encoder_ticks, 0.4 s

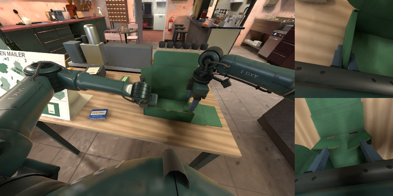R joints 90 33 -85 96 -89 95 -27, 475 -121 78, 1 1 -100, -100 0 -1, 78. L joints 88 34 -100 118 -133 80 -89, 486 92 24, 59 0 -81, 0 -100 0, 10. Torso joints 256. Base. Head 11 43. Camera 107 17 410, 72 14 -68, 20 -98 0
3075,2422,1086,3135,1034,3126,1739,78,3053,2432,910,3390,535,2954,1038,10,256,0,0,2048,2178,2537

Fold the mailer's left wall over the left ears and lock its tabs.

3065,2421,1079,3132,1027,3117,1737,78,3035,2425,891,3383,505,2945,1050,9,254,0,0,2048,2178,2537
